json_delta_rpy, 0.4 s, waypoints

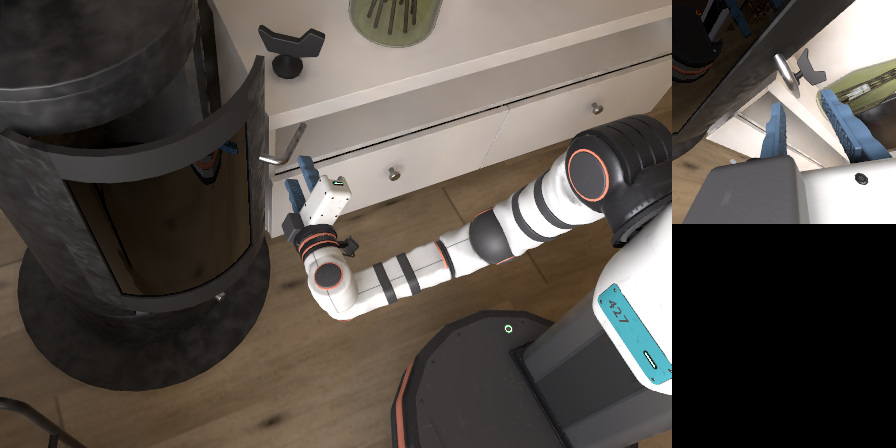R 340 -468 641, -10 -99 -14, -41 -9 91, 44. Camera 589 57 1530, -28 -42 -87, -91 40 10

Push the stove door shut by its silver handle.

{"arm": {"position": {"x": -7.1, "y": -54.4, "z": -3.2}, "rotation": {"roll": 0.5, "pitch": 0.0, "yaw": 0.0}, "grip": 0.39}}
